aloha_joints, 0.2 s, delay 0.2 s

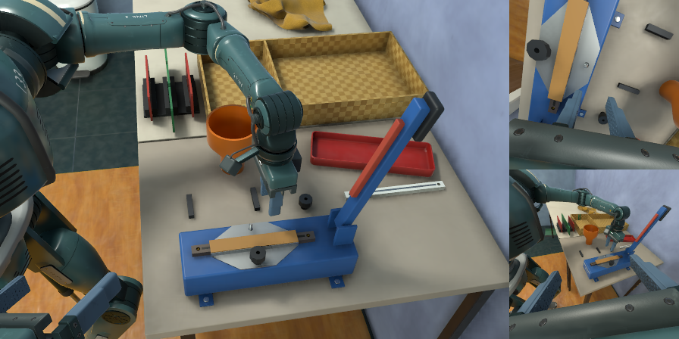R joints 18 60 31 126 -48 88 -46, 301 -243 359, 20 90 -39, 93 -5 37, 110. L joints 84 30 -82 90 -95 95 -96, 496 115 112, 1 0 -100, -41 91 -1, 39. Torso joints 430. Base. Camera 517 -490 847, -6 67 -74, 99 13 4
[1.467, 0.516, -1.432, 1.573, -1.665, 1.652, -1.672, 0.36, 0.313, 1.043, 0.542, 2.198, -0.839, 1.535, -0.810, 1.00, 0.430, 0.000, 0.000, 0.000]

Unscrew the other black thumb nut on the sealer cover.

[1.490, 0.401, -1.447, 1.531, -1.655, 1.659, -2.099, 0.36, 0.313, 1.043, 0.542, 2.199, -0.839, 1.534, -0.810, 1.00, 0.430, 0.000, 0.000, 0.000]
